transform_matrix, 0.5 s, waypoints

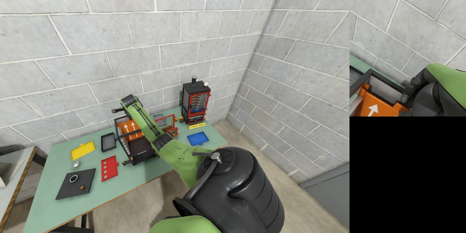R 698 -270 1116, 6 5 -100, 92 -39 3, 14, tips 15 32 124, 23 62 126, 6 60 125, -10 40 66. Base. Head -48 44. Camera 97 -56 1661, 49 -53 -69, -74 -67 0
matrix: 0.384 0.922 0.056 0.698 0.921 -0.386 0.054 -0.270 0.071 0.031 -0.997 1.116; gripper: 0.014; thumb: 0.015 0.032 0.124; index: 0.023 0.062 0.126; middle: 0.006 0.060 0.125; ring: -0.010 0.040 0.066
base: 0.000 0.000 0.000
head: -0.834 0.769

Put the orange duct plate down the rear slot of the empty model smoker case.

matrix: 0.389 0.921 0.024 0.703 0.919 -0.390 0.065 -0.272 0.070 -0.003 -0.998 1.145; gripper: 0.025; index: 0.023 0.061 0.125; middle: 0.007 0.082 0.129; ring: -0.010 0.040 0.065
base: 0.000 0.000 -0.001
